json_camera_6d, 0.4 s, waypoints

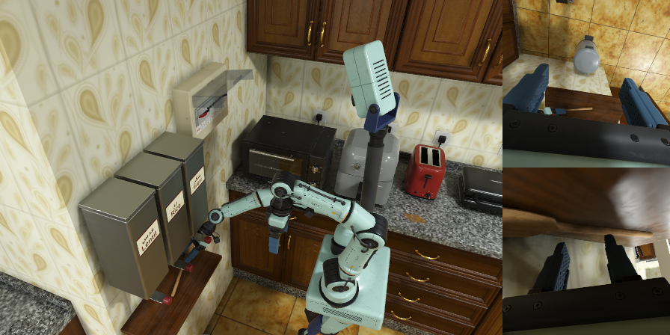R -291 385 1554, -63 78 1, 58 47 -67, 48. L 90 232 1173, -1 81 58, -37 54 -76, 94. Camera 2135, 1 -82 -58
{"right": {"position": [-0.291, 0.385, 1.554], "rotation": [0.522, 0.413, 0.746, 0.576, 0.474, -0.666], "gripper": 0.048}, "left": {"position": [0.090, 0.232, 1.173], "rotation": [0.930, 0.221, -0.295, -0.369, 0.536, -0.759], "gripper": 0.094}}

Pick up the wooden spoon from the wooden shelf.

{"right": {"position": [-0.299, 0.394, 1.552], "rotation": [0.522, 0.414, 0.746, 0.576, 0.474, -0.666], "gripper": 0.048}, "left": {"position": [0.090, 0.232, 1.173], "rotation": [0.930, 0.221, -0.295, -0.369, 0.536, -0.759], "gripper": 0.094}}
